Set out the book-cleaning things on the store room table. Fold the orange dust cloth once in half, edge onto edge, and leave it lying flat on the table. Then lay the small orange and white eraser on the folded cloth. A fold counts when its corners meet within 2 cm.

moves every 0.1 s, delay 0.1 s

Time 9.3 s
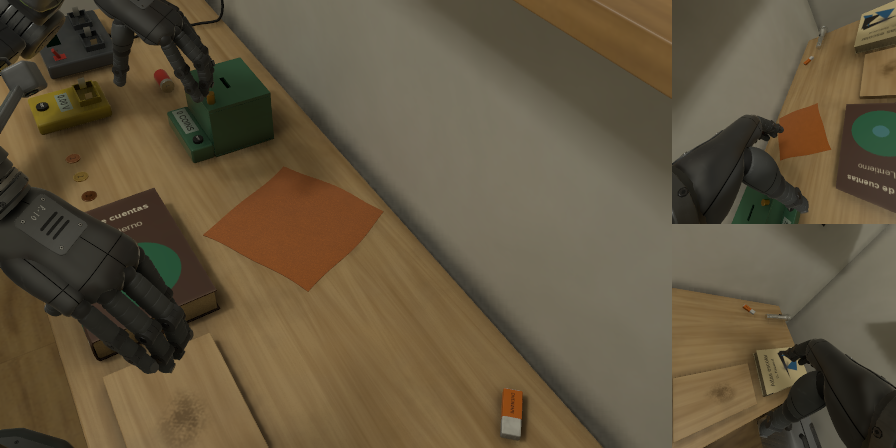C544 R453613340500600500596500472096t515488623i521606624m504606625r487607622l472604602e395592280 L440624448500600500404500528096t515512623i521394624m504394625r487393622l472396602e376626498

R499499499 L499499499
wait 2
L499499499
L500499499
L501500498499501500500
L502501498
L502502497499501500500e501503499
Re502501502 L503502497499501500500e503504499
Re502501502 L504502496499501500500e504504499
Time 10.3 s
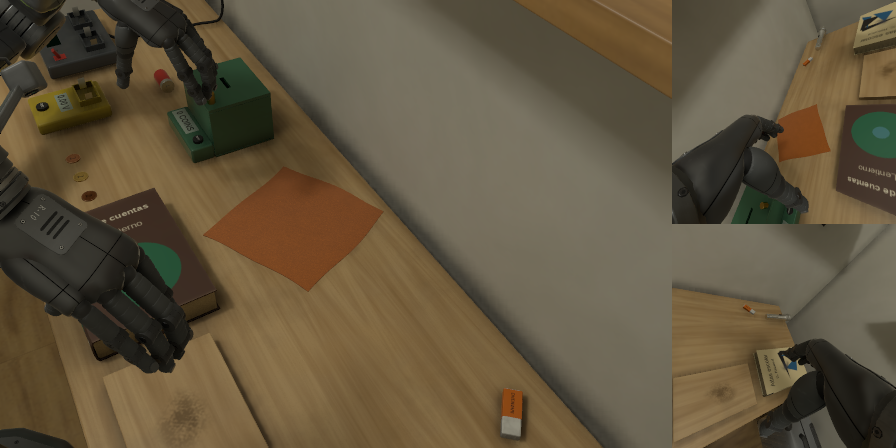C544 R453613340500600500596500472096t515488623i521606624m504606625r487607622l472604602e395592281 L441625447500600499404500529096t515512623i521394624m504394625r487393622l472396602e376626498

Re502500501 L504502496499501500500e503503499
L504503496499501500500e503503499
Re500497500 L505503495498502500500e503503498
L506504495e503503498
L507503494498502500500e504502498
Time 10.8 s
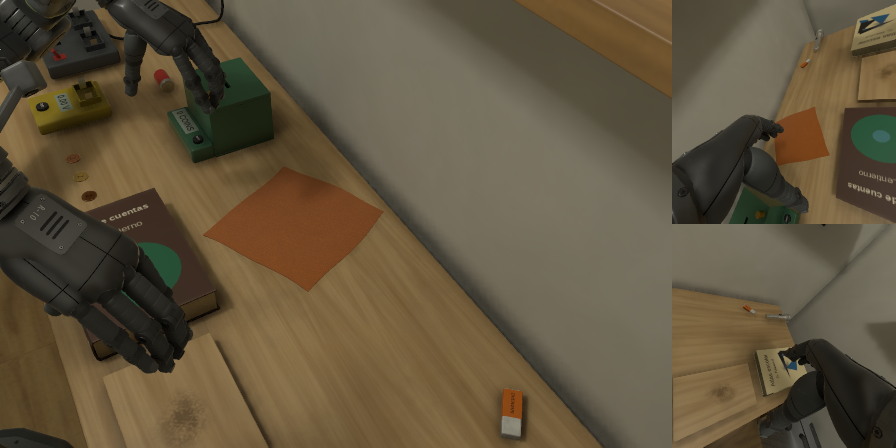C544 R453613340500600500596500472096t515488623i521606624m504606625r487607622l472604602e395592281 L443627445499600496405500531096t515512623i521394624m504394625r487393622l472396602e378627498

R498500499e502501501 L506505494e505503498
Re501500501 L507504493499502500500e506503497
L507503493499502500500e505503498
L507504493498503500500e504502498
L508506493e506503497
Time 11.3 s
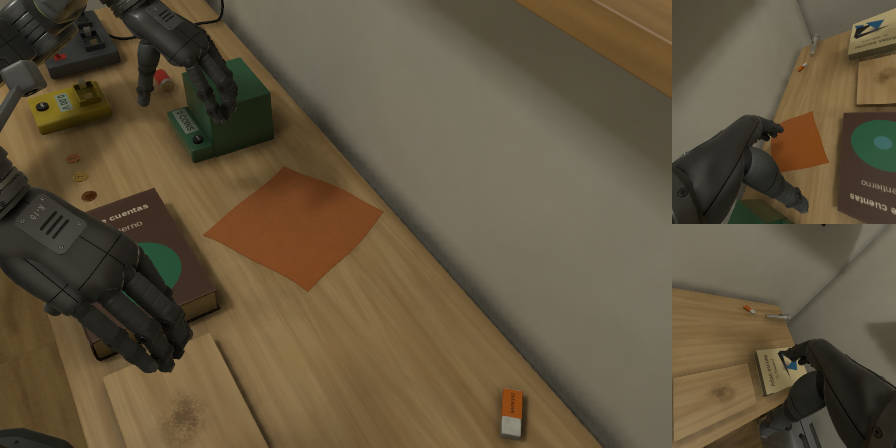C544 R453613340500600500596500472096t515488623i521606624m504606625r487607622l472604602e395592280 L448629442498600494406500534096t515512623i521394624m504394625r487393622l472396602e381628497

L509505492499502500500e506503498
L508505492500502500500e506501498
L508505492500502500500e507500497
L508505493500502500500e506501498
L509505493499502499500e505500498
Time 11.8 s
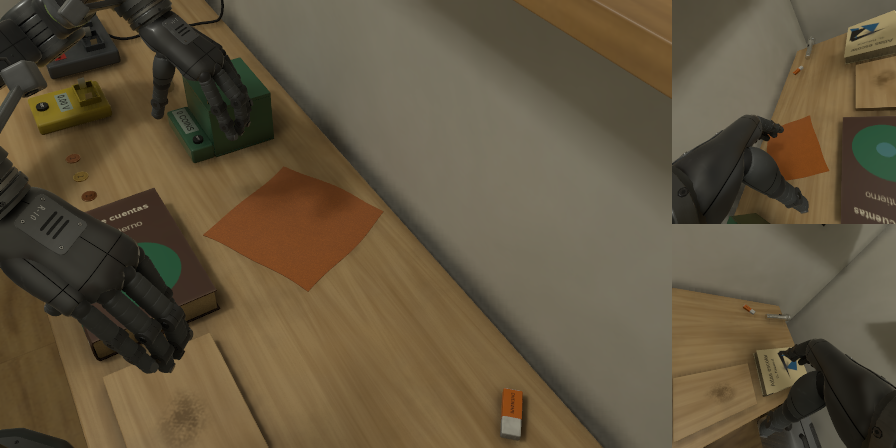C544 R453613340500600500596500472096t515488623i521606624m504606625r487607622l472604602e395592280 L452633439497600493407500538096t515512623i521394624m504394625r487393622l472396602e384628496

L509505493499502499500e505500498
L508505493500502500500e506501498
L508505494501502500500e506500498
L508504494501502499500e507499497
L508504495e505499498
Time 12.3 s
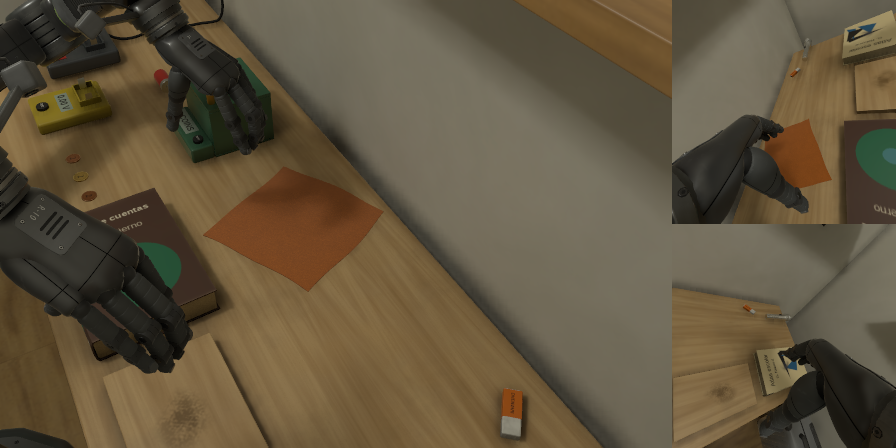C544 R453613340500600500596500472096t515488623i521606624m504606625r487607622l472604602e395592280 L457636436497600493409501541096t515512623i521394624m504394625r487393622l472396602e387627495

L508505495501501499500e505497498
L508505496e503496499
L507504497501501499500e503495499
L507504498e502495500
L507504499501501499500e501495500
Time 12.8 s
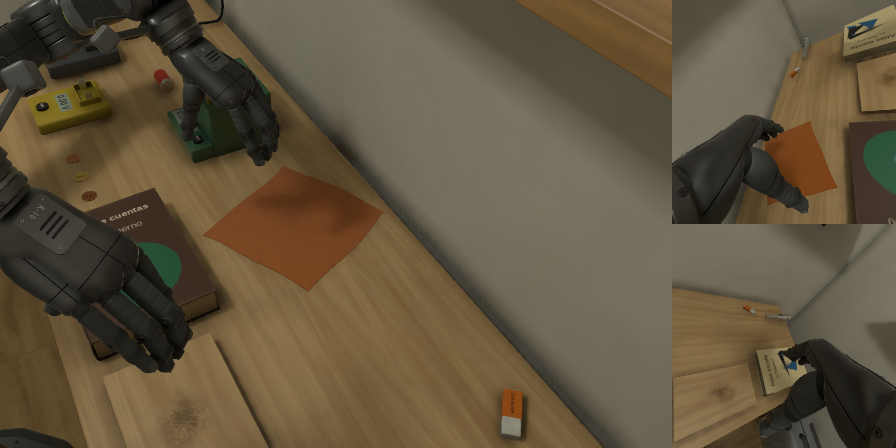C544 R453613340500600500596500472096t515488623i521606624m504606625r487607622l472604602e395592280 L462639434498600494410501543096t515512623i521394624m504394625r487393622l472396602e389626494

L506504500e501495500
L505504500501500500500e501496501
L505504501502500500500e501497501
L505504501502500499500e501496501
L505504501e500496501
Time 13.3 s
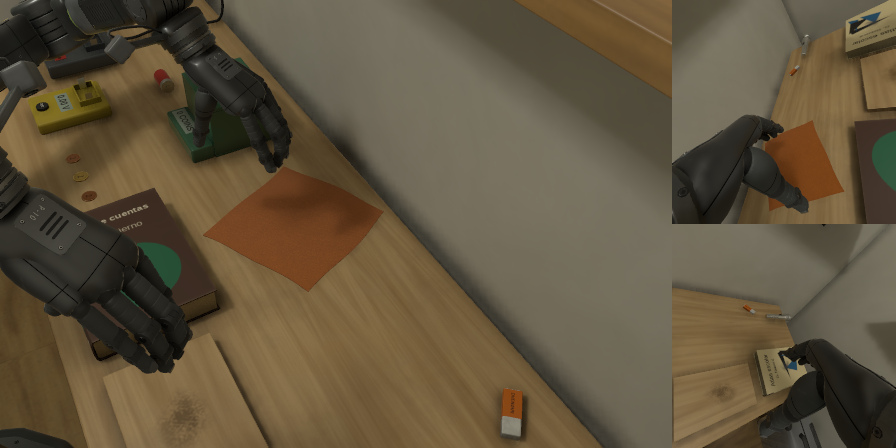C544 R453613340500600500596500472096t515488623i521606624m504606625r487607622l472604602e395592280 L465641434498600496410500544096t515512623i521394624m504394625r487393622l472396602e390624494

L504503502501499499500e500496501
L503503502e501497501
L503503502e500498501
L503503502501500500500e501499500
L503502502e501498500
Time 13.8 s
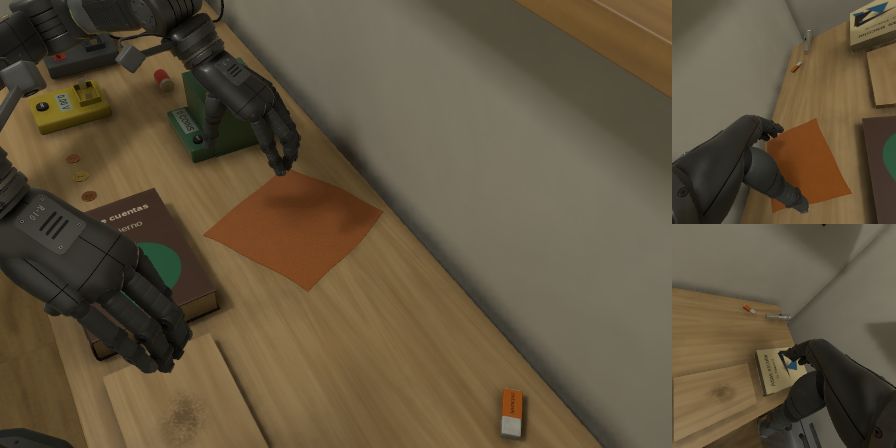C544 R453613340500600500596500472096t515488623i521606624m504606625r487607622l472604602e395592280 L468644436499600498410501543096t515512623i521394624m504394625r487393622l472396602e390623494

L502501502501500499500e500498500
L501501502e500498501
L501501501501499499500e500499500
L501501501e501499500
Le501499500
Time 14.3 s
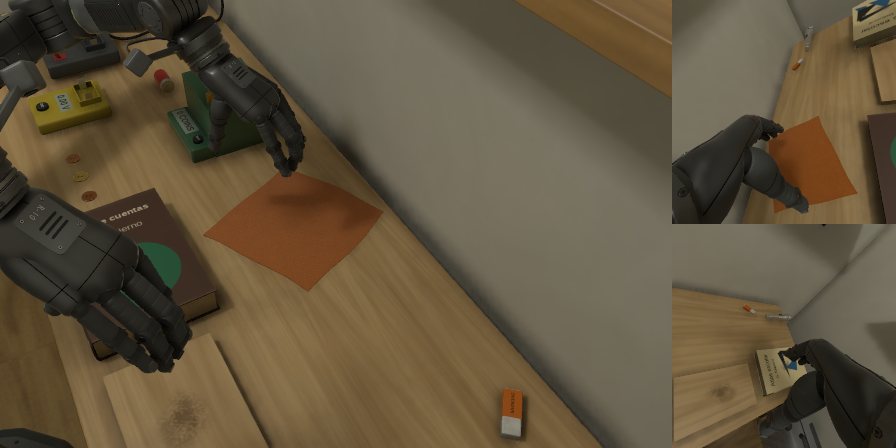C544 R453613340500600500596500472096t515488623i521606624m504606625r487607622l472604602e395591280 L470645437500600499410500543096t515512623i521394624m504394625r487393622l472396602e389622494

L500500501
hold
hold
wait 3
L498497499
L497497498
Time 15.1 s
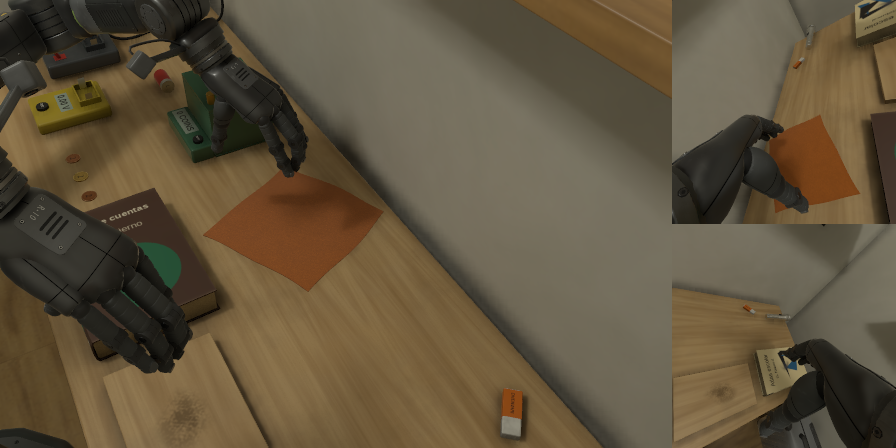C544 R453613340500600500596500472096t515488623i521606624m504606625r487607622l472604602e395591280 L470646437500600499409500542096t515512623i521394624m504394625r487393622l472396602e389622494

hold
hold
hold
L505502498500501500500t500498501i500502501m500503500r500503500l500502501
L510506496501502500500t500493502i500503501m500502500r500506500l500504502
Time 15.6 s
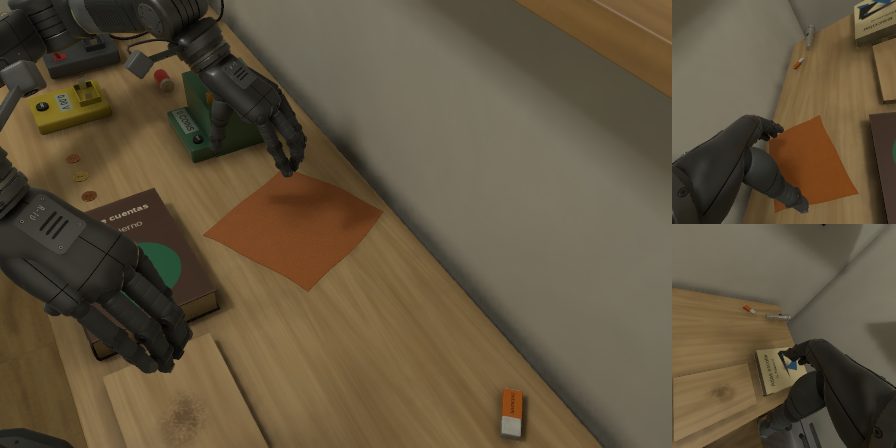C544 R453613340500600500596500472096t515488623i521606624m504606625r487607622l472604602e395591280 L470646437500600499410501543096t515512623i521394624m504394625r487393622l472396602e389622494

L513509494501502500500t500498501i500502501m500502500r500502500l500501501
L513509494500502500500t500495501i500506501m500505500r500505500l500501501
L512508495500502500500t500497500i500505500
L512508495500502500500t500495500i500502500m500505500r500505500l500503502
L512508495500502499500t500497500m500505500r500504500l500504502
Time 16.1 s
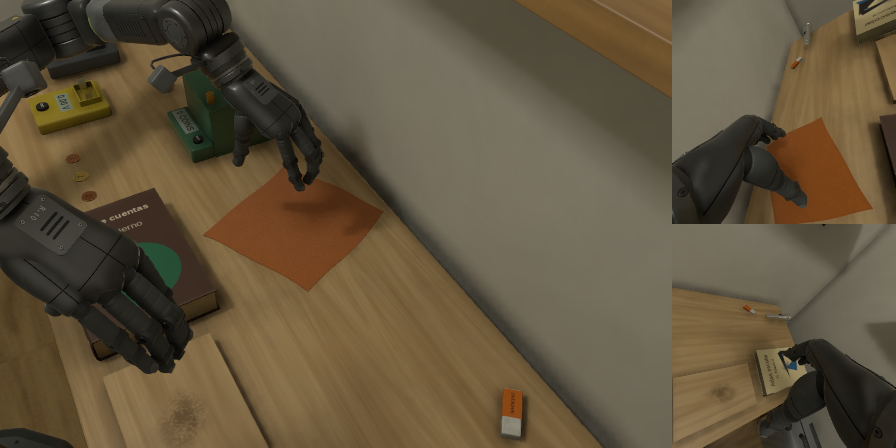C544 R453613340500600500596500472096t515488623i521606624m504606625r487607622l472604602e395591280 L477651435500600500411500546089t515506624i521405627m504400625r488401622l472399604e394623491

L512509495500502499500i500499498m500505500r500505500l500504502
L513509495500502500500i500502498m500505500r500505500
L513508494500502500500t500499501i500497499m500501500r500501500l501502501
L513508494500502500500t500484501i500503501m500506500r500502500l501503501
L512508495500502499500t500499499i500502499m500505500r500505500l500503501
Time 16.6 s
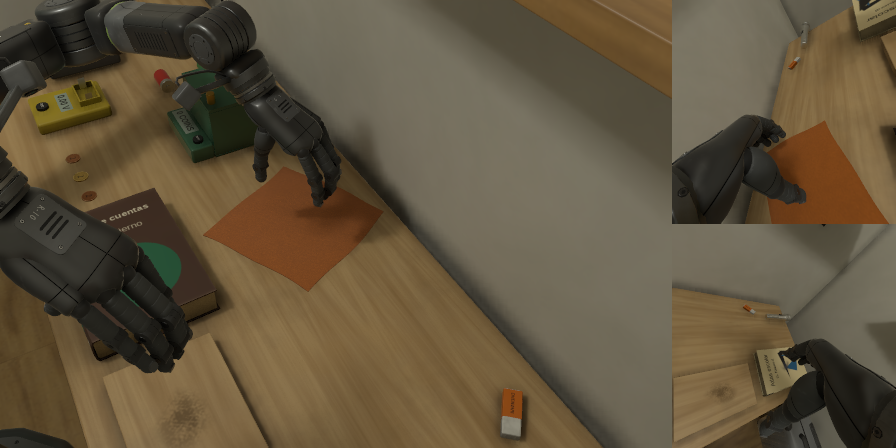C544 R453613340500600500596500472096t515488623i521606624m504606625r487607622l472604602e395591280 L484656432500600500413500549083t515503625i521403626m504406625r488406622l472404606e400624488

L512508495500502499500t500496498i500508499m500505500r500505500l500503501
L512508495500502499500t500499498i500506499m500505500r500505500l500504502
L512508494500502500500t500497500i500499500m500501500r500504500l500506502
L513509495501502500500t500489500i500506500m500506499r500507500l500508501
L513509495501502500500t500498500i500502500m500502500r500502500l500504501
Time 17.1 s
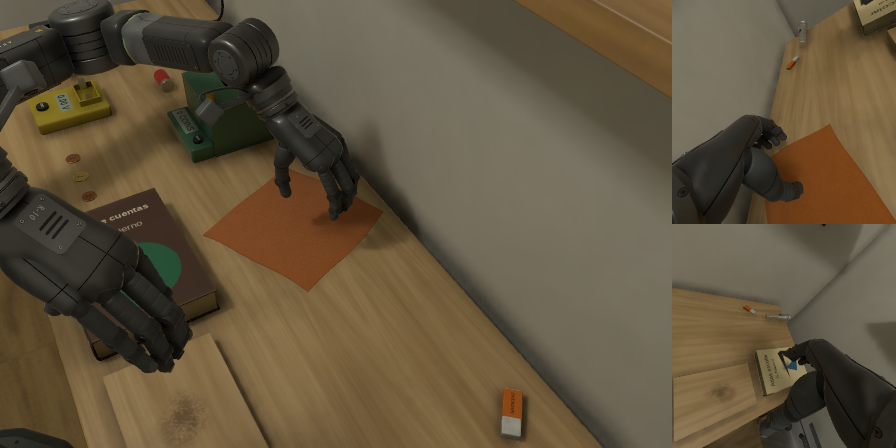C544 R453613340500600500596500472096t515488623i521606624m504606625r487607622l472604602e395591280 L491661430500600500415500552067t515494625i521410626m504413625r488413622l472411609e405626485

L512508495500502499500t500497499i500506499m500505500r500505500l500505500
L512508494500502499500t500497500i500504500m500505501r500504500l500504500
L512508494500502500500i500505500m500505500r500505500
L513508495500502500500t500495500i500505500m500505500r500505500l500504500
L512508495500502500500t500496500i500505500m500504500
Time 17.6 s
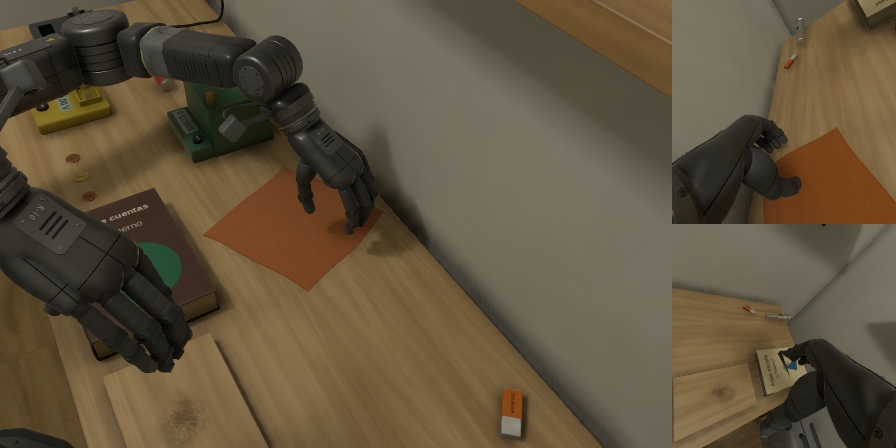C544 R453613340500600500596500472096t515488623i521606624m504606625r487607622l472604602e395591280 L498666428500600500417500555053t515487625i521418625m504420625r488420622l472418609e411628480

L507504497t499500500i500501500m500501500
Lt500489499i500506500m500503500
Lt500499500i500502500m500501500
Lt501492499i500505500m500503500
Lt500503500i500499500m500499500
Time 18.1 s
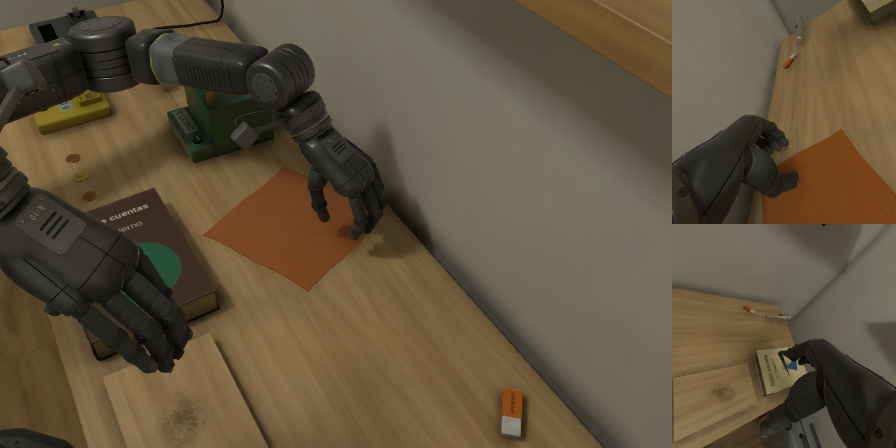C544 R453613340500600500596500472096t515488623i521606624m504606625r487607622l472604602e395591280 L500668427500600500418500557041t515480624i521424625m504424625r488423622l472421609e413629478

L499502499m500499500
L499508499m500499500e499499501
L498513499500500499500
L498515500
L498516500
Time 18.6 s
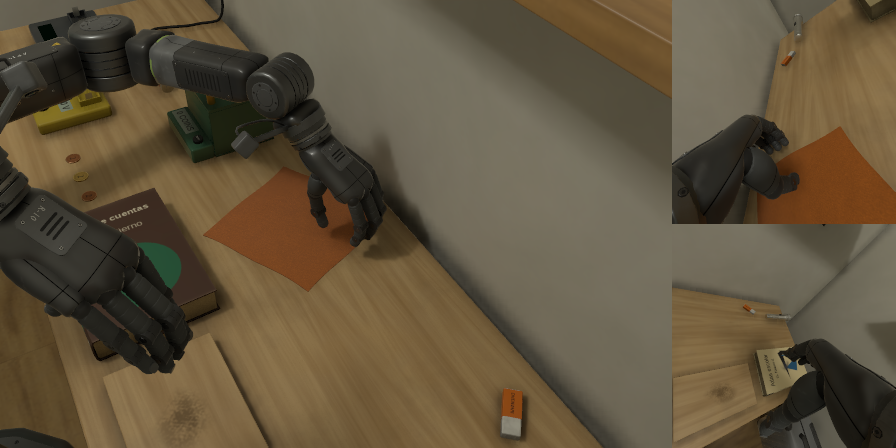C544 R453613340500600500596500472096t515488623i521606624m504606625r487607622l472604602e395592280 L500672427501600500417501556044t515482624i521423625m504423625r488423622l472421609e413629478

L498515500
L498511499
hold
hold
L499503500
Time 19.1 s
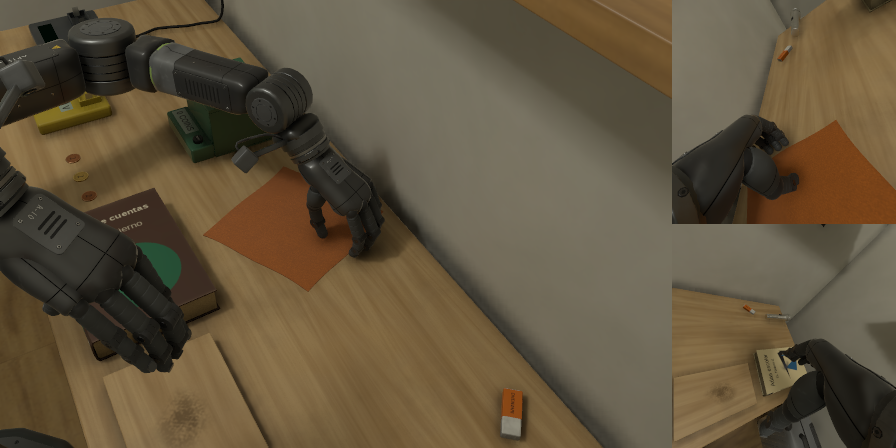C544 R453613340500600500596500472096t515488623i521606624m504606625r487607622l472604602e395591280 L500677427501600500417501556044t514482624i521423625m504423625r488423622l472421609e412631479

hold
Lt501498501i500503500m500503500r500503500l500502500
L500502499t501494500m500502500r500506500l500506500
L501502498t501487498i500506499m500503499
L501502497t502481497i500509499m500504499r500505500l500505500
L501501497t502483497m500505499r500503500l500503500
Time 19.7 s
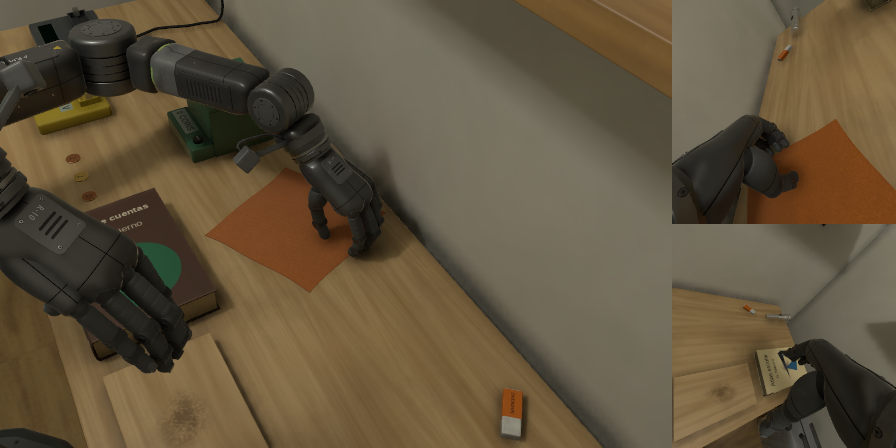C544 R453613340500600500596500472096t515488623i521606624m504606625r487607622l472604602e395592281 L501677426500600500417500556034t515476623i521428625m504426625r488428622l472426609e413631478

L501501498t501489498i500508499m500505500r500504500l500504500
L500501499t500493499i500507499m500505500r500505500l500505500
L500501498t500494499i500507499m500505500r500505500l500505500
L501500498i500506499m500505500r500504500l500504500
L502500498t500495499i500505499m500504500r500504500l500504500
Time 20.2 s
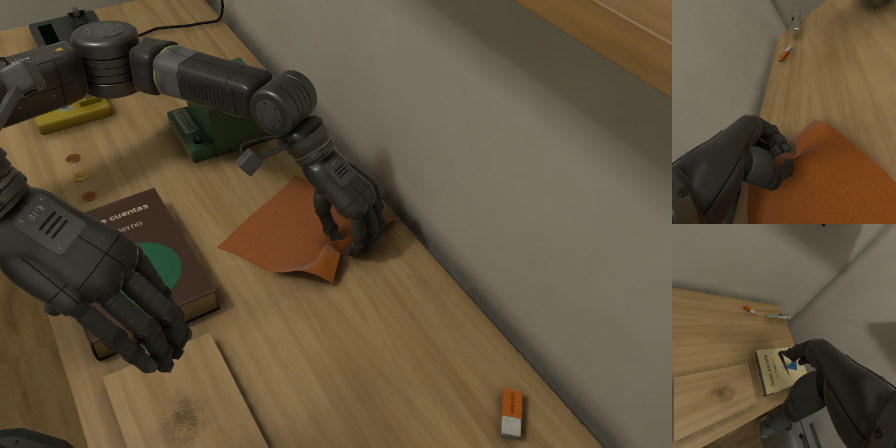C544 R453613340500600500596500472096t515488623i521606624m504606625r487607622l472604602e395591280 L502677426501600500417501556010t516461621i521437624m504434624r488435622l472433609e413631477

L502500498t500495499i500505499m500504499r500504500l500504500
L501500497m500503500r500504500l500504500
L501500497t501496499i500504500m500503500
L501499498t501496499m500503500r500503500l501502500
L501499498i500504500l501502500
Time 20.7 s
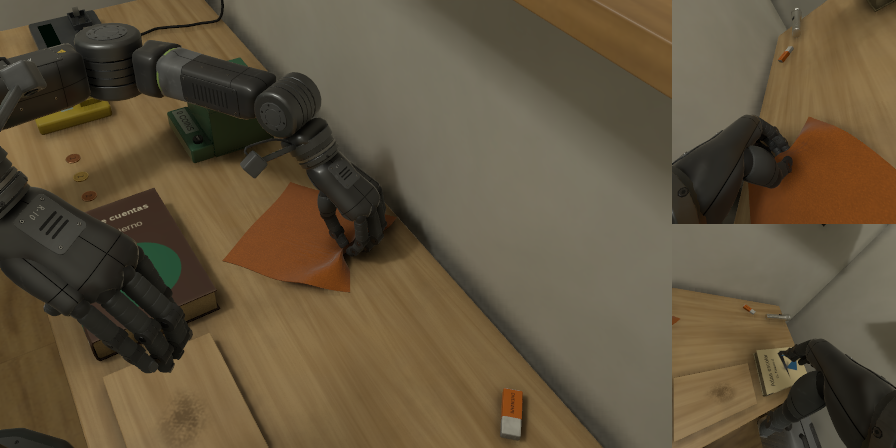C544 R453613340500600500596500472096t515488623i521606624m504606625r487607622l472604602e395591280 L503677425501600500417501556001t516457621i521442623m504439624r488440622l472438609e415631476

L501500498t501494498i500504499m500502499r500503500l500503500
L501500498i500504499m500502500
L501500498i500504499m500503500
Lr500501500l500501500
Lt500492498i500505499r500501500
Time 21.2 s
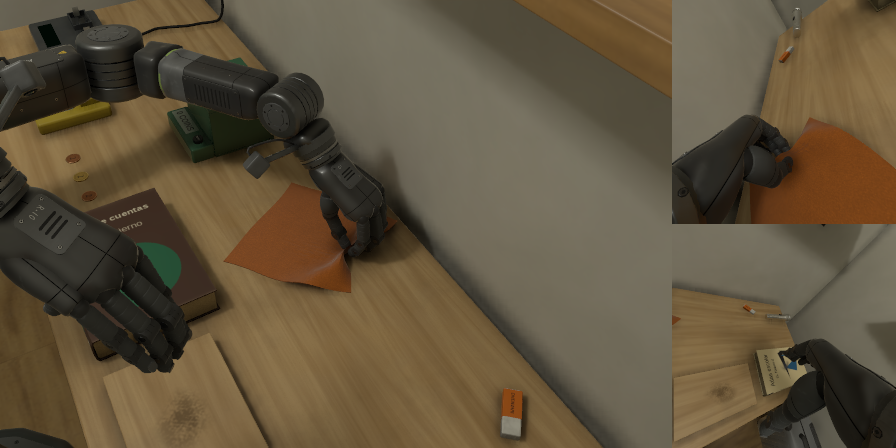C544 R453613340500600500596500472096t515488623i521606624m504606625r487607622l472604602e395591280 L504677424501600500417501556001t516458621i521443624m504442624r488443622l472441609e415631475

Lm500502499r500502500l500502500
hold
Lt500491497i499506498m500503499r500502500
L499499499i499507498l501501500
L499496499
L497490500500500499500m500503499
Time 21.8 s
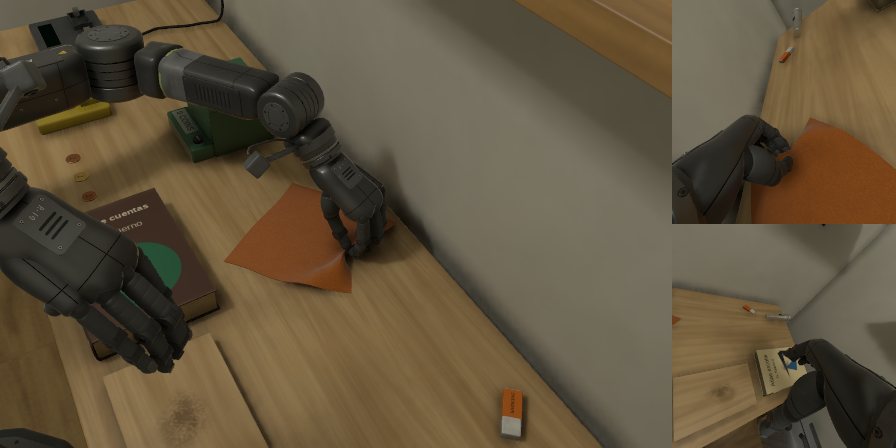C544 R453613340500600500596500472096t515488623i521606624m504606625r487607622l472604602e395591280 L504677424501600500417501556000t516458622i521443625m504442624r488446622l472443610e416631475

L495484501499500498500t501490496m500503499r500501500l500501500
L494480502498500497500i500508497m500503499
L495481503498500497500
L496487501
L498494500
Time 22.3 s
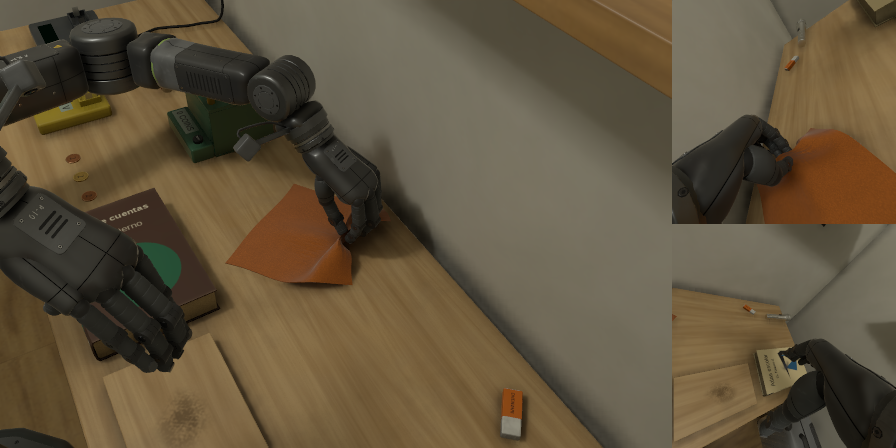C544 R453613340500600500596500472096t515488623i521606624m504606625r487607622l472604602e395591280 L503670425504600498418505556000t516457622i521443625m504444624r488447622l472445610e413630478

hold
hold
L499498499l500501500
hold
L497494500499498498500
L493488501497494495500
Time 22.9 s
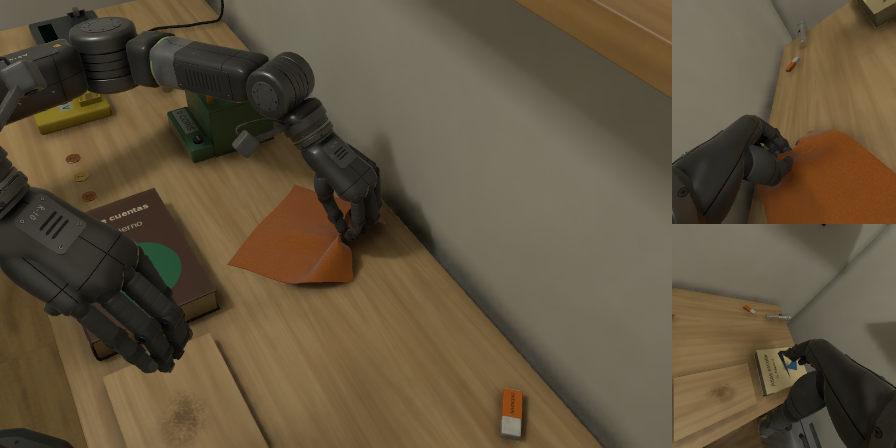C544 R453613340500600500596500472096t515488623i521606624m504606625r487607622l472604602e395591280 L502669425505600497418505556000t516457622i521443625m504444624r488447622l472445610e413630478

L487482503495491491500
L481481504494491489500
L476485507493494488500
L473493508493497488500
L473501510493499487500
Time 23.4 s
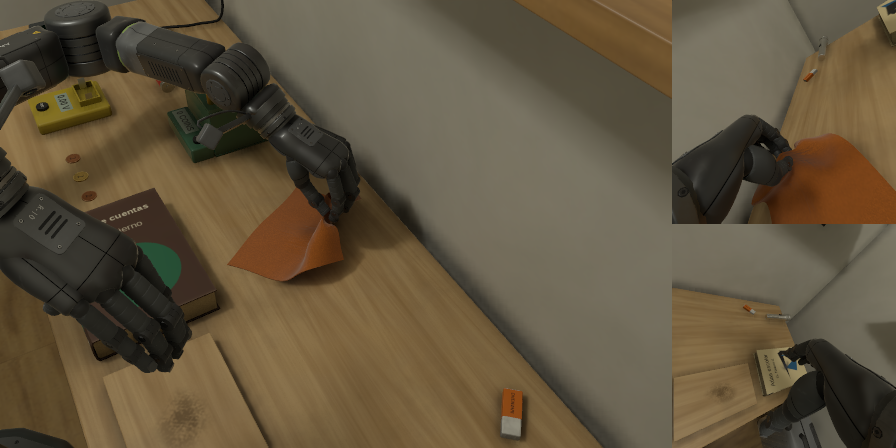C544 R453613340500600500596500472096t515488623i521606624m504606625r487607622l472604602e395591280 L495662427522597489414524544000t516457622i521443625m504445624r488447622l472446610e402628487

L474508510493500488500
L477512510494501489500
L480514508496500491500
L484515506497500493500
L486516505497500495500
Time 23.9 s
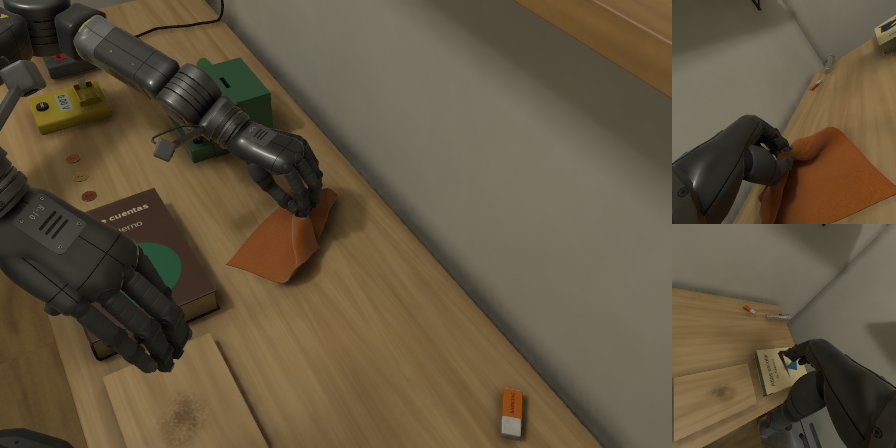C544 R453613340500600500596500472096t515488623i521606624m504606625r487607622l472604602e395592280 L485667432540590481420544541000t516457622i521443625m504445624r488447622l472446610e384624496

L489516504498501497500
L491515503498500497500
L495510502500500499500t500492498i499507498l500499500
L497504501503500504500t500498500i500504499m500500501r500498500l500497500
L499501500505500509500t499505502i500501500m500498501r500495500l500494500
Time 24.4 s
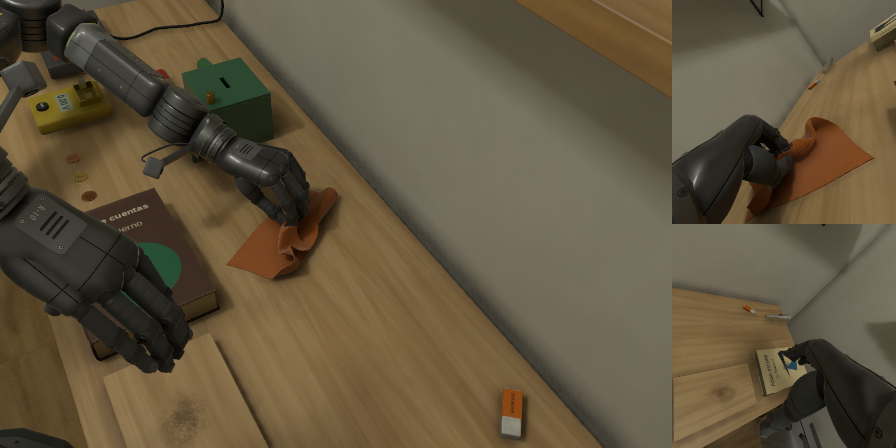C544 R453613340500600500596500472096t515488623i521606624m504606625r487607622l472604602e395592280 L481674434544587478422549540000t516457622i521442625m504445624r488447622l472445609e379622497

L499500498506500512500t499511502i500496500m500494501r500491500l499492500
L500499498507500514500t499509502i500498500m500497501r500496500l500496500
L499499499508500515500t499509501i500494500m500494500r500494500l500494500
L498498499508500516500t500503500i500498500m500498500r500498500l501497500
L495498501508500516500t500505500i500495500m500495500r500494500l500494500
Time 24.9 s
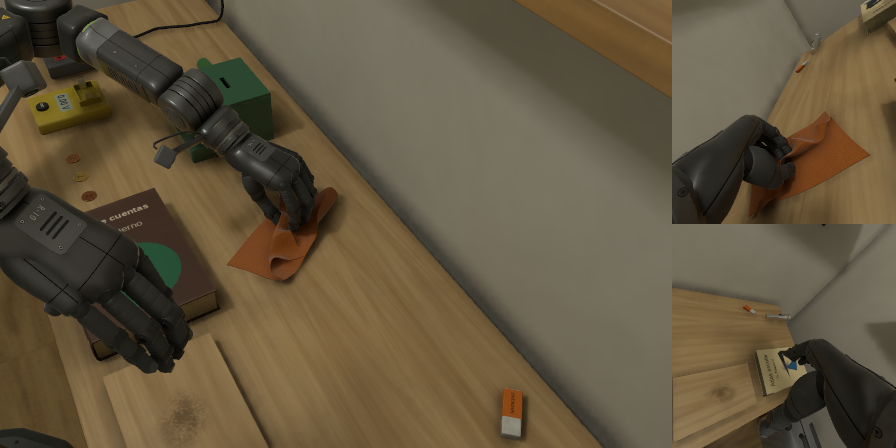C544 R453613340500600500596500472096t515488623i521606624m504606625r487607622l472604602e395592280 L480675435522597489414525544014t515468624i521439625m504439625r488439621l472436610e384624496

L491497502508500516500t500502500m500497500r500497500l500497500
L487497504508500515500t500505500i500495500m500495500r500495500l500495500
L486496506507500514500t500502500i500498500m500498500r500498500l500499500
L485494507506500512500t500505500i500495500m500495500r500495500l500495500
L484493507505500509500t500501500i500499500m500499500r500499500l500499500
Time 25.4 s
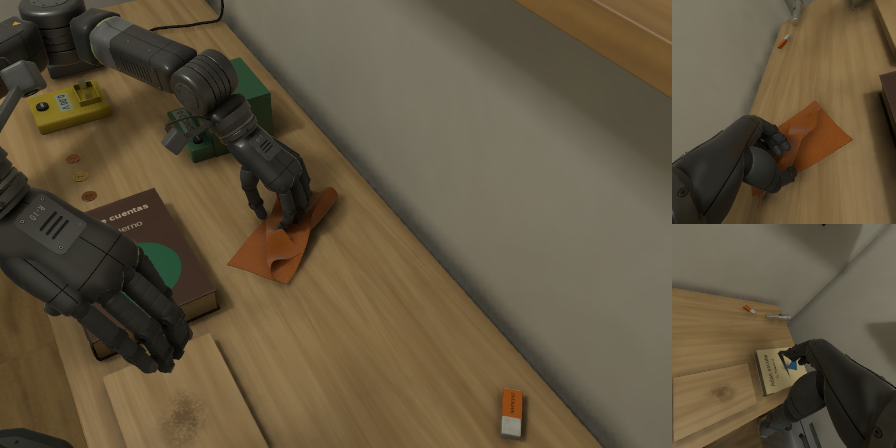C544 R453613340500600500596500472096t515488623i521606624m504606625r487607622l472604602e395592280 L474674437496600502411496546024t515472624i521433625m504434625r488433622l472431610e391626493

L483492507503500505500t500505500i500496500m500496500r500496500l500495500
L482491508502500502500m500497500
L484488507
L488484505t500501500m500499500l500500499
L493477503499500498500t500502500i500498500m500498500r500498500l500499500
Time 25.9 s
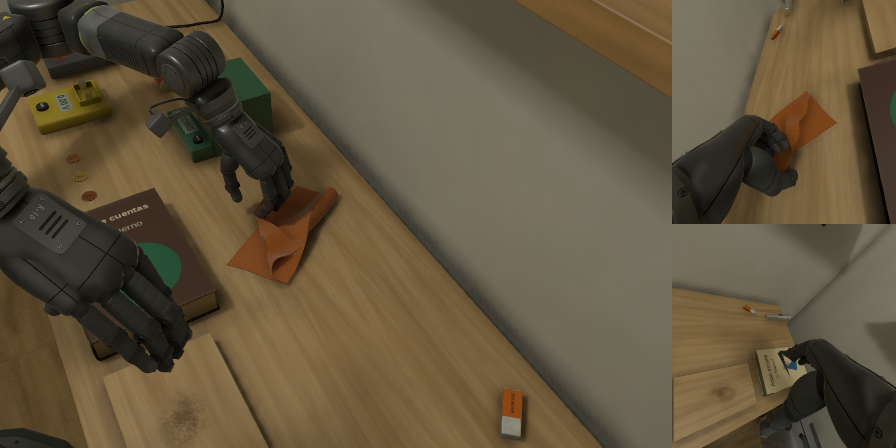C544 R453613340500600500596500472096t515488623i521606624m504606625r487607622l472604602e395591280 L466670441490599506412488545033t515477624i521429625m504429625r488429622l472426610e387624495

L495469501497500495500t500501500i500499500m500499500r500499500l501500500
L497468500496500493500t500503500i500497500m500497500r500497500l500497500
L499473499496500493500
L501482499497500495500l500498500
hold
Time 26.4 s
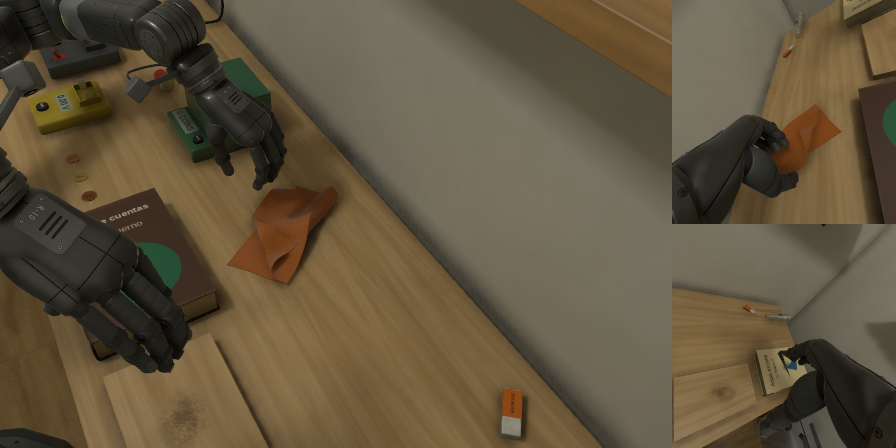C544 R453613340500600500596500472096t515488623i521606624m504606625r487607622l472604602e395592280 L466657442499600501411499546039t514480624i521426625m504426625r488426622l472424609e382621497

L500497499500500499500
hold
hold
L506503504499505499500t501498500i500502500m500502500r500502500l500502500
L514508510498511498500t501495500m500501500r500505500l500505500
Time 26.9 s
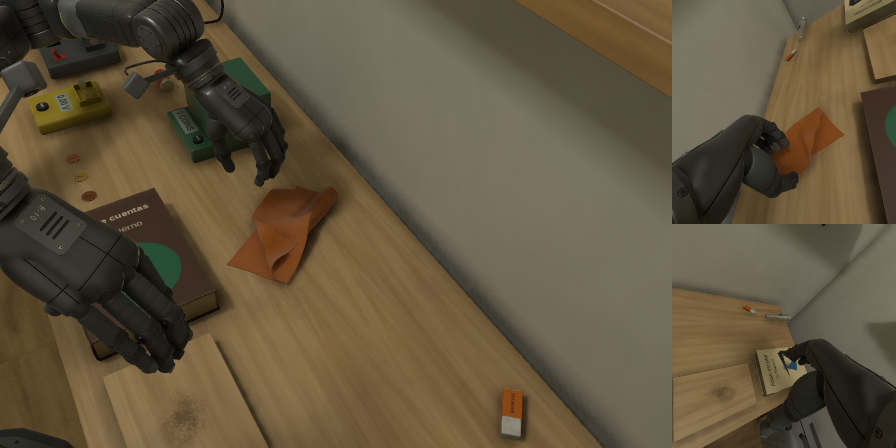C544 R453613340500600500596500472096t515488623i521606624m504606625r487607622l472604602e395592280 L466656441501600500411500546039t514480624i521426625m504426625r488425622l472423609e381621497

L520512514498515498500t500498500m500502500r500502500l500501500
L521513514498516498500t500495500i500505500m500505500r500505500l500505500
L521513514498516498500t500496500r500504500l500504500
L521512515498516497500i500505500m500505500r500505500l500505500
L522512515498517497500t500496500i500505500m500505500r500504500l500504500
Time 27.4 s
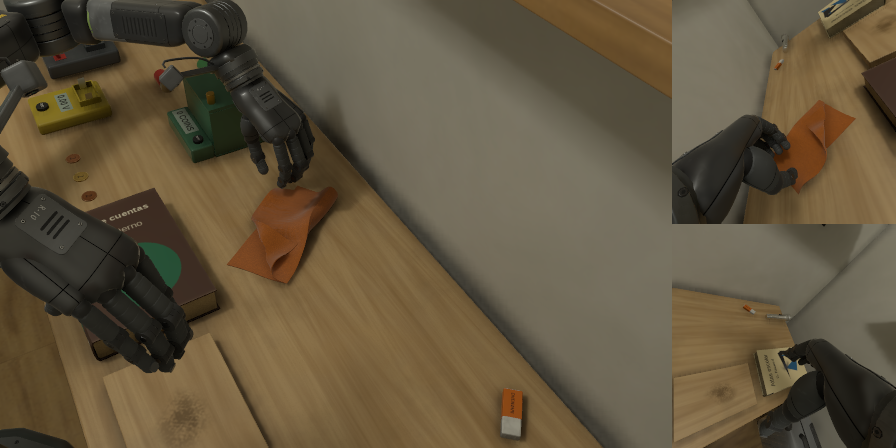C544 R453613340500600500596500472096t515488623i521606624m504606625r487607622l472604602e395592280 L477663448503600496426505567028t515474624i521431625m504431625r488432622l472430609e386623495

L521513514499516497500t500499500i500501500m500501500r500504500l500504500
L518516512499514498500t500493498i500503499m500502499
L513519509499511498500t499500500i499500500m500501500r500501500l500501500
L507518505499507499500t500496499i500503500
L502515502t500502501i500500501r500499500l500499500
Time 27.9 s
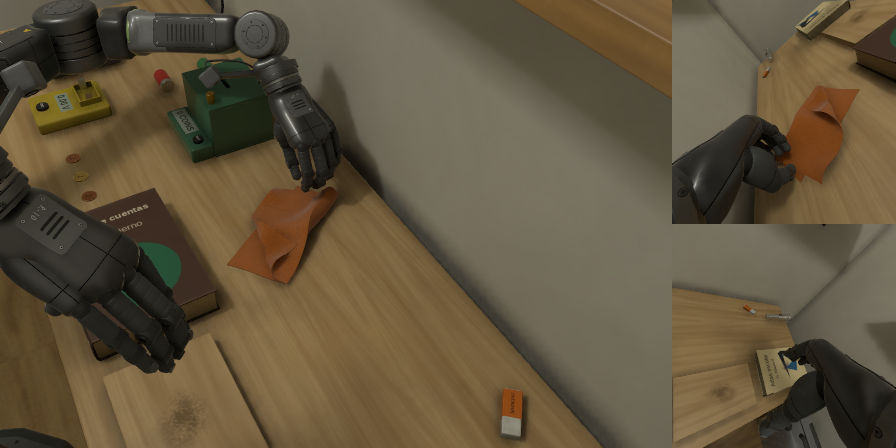C544 R453613340500600500596500472096t515488623i521606624m504606625r487607622l472604602e395592280 L486671454505600492444510583020t515470624i521435625m504435625r488436622l472434609e396629490

L499512500t500498500i500501500
L498511499t501493498i500503499m500502499
L498507499t500501500i500500499m500501500
L499502499501499500500t500505501i500497500m500498500r500498500l500498500
L501501499501495500500t500508502r500497500
